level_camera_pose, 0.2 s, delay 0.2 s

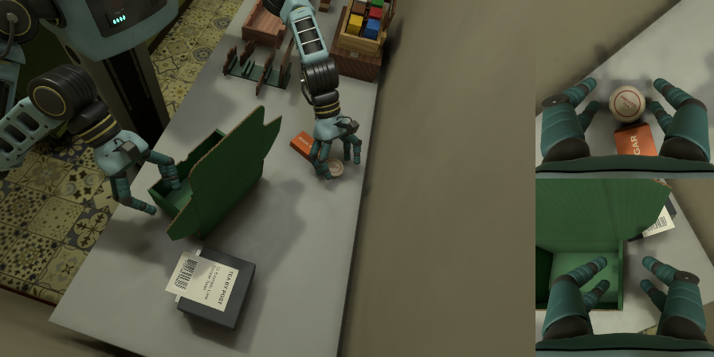R -169 515 249, 51 77 -38, -60 0 -80, 45, tips 19 -30 131, 19 31 131, -19 31 131, -19 -30 131. L 223 618 398, 33 78 -54, -86 1 -52, 74, tips 19 45 131, 19 -45 131, -19 -45 131, -19 45 131. Base. Camera 653, 6 87 49, 100 -7 0
R458629312551577462440500420045t500500500i500500500m500500500r500500500 L556655349533578446414501448074t500500500i500500500m500500500r500500500 B500500500

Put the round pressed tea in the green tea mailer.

R457628312551577462440500420045i500499500 L556655350533578446414501448075
